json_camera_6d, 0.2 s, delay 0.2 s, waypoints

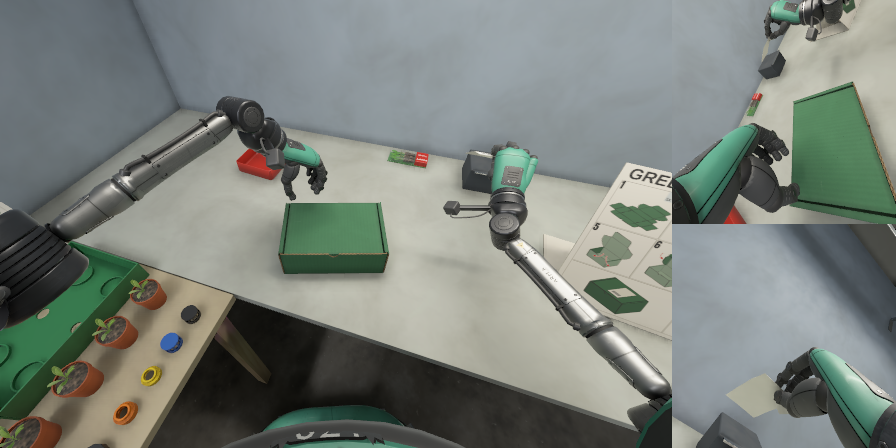R 382 -158 645, 33 -40 85, 8 -89 -45, 0, tips 16 42 124, 24 53 125, 4 50 125, -10 43 56, -22 41 51. L -71 -73 617, -8 65 75, -87 32 -37, 41, tips 15 -18 124, 21 -75 125, 4 -75 125, -13 -76 122, -27 -78 109. Base. Head -3 46. Camera 576, 0 -64 -76
{"right": {"position": [0.382, -0.158, 0.645], "rotation": [-0.939, -0.215, 0.266, 0.077, -0.891, -0.447], "gripper": 0.000, "thumb": [0.016, 0.042, 0.124], "index": [0.024, 0.053, 0.125], "middle": [0.004, 0.050, 0.125], "ring": [-0.010, 0.043, 0.056], "little": [-0.022, 0.041, 0.051]}, "left": {"position": [-0.071, -0.073, 0.617], "rotation": [0.484, 0.685, -0.545, -0.872, 0.323, -0.368], "gripper": 0.041, "thumb": [0.015, -0.018, 0.124], "index": [0.021, -0.075, 0.125], "middle": [0.004, -0.075, 0.125], "ring": [-0.013, -0.076, 0.122], "little": [-0.027, -0.078, 0.109]}, "base": [0.000, 0.000, 0.000], "head": [-0.052, 0.804]}

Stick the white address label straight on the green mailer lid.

{"right": {"position": [0.282, -0.162, 0.609], "rotation": [-0.968, -0.146, 0.203, 0.031, -0.878, -0.478], "gripper": 0.000, "thumb": [0.016, 0.057, 0.117], "index": [0.022, 0.045, 0.122], "middle": [0.006, 0.041, 0.120], "ring": [-0.010, 0.043, 0.056], "little": [-0.022, 0.042, 0.051]}, "left": {"position": [-0.072, -0.074, 0.618], "rotation": [0.484, 0.685, -0.545, -0.872, 0.324, -0.368], "gripper": 0.042, "thumb": [0.015, -0.018, 0.124], "index": [0.021, -0.075, 0.125], "middle": [0.004, -0.075, 0.125], "ring": [-0.013, -0.076, 0.122], "little": [-0.027, -0.078, 0.109]}, "base": [0.000, 0.000, 0.000], "head": [-0.067, 0.799]}
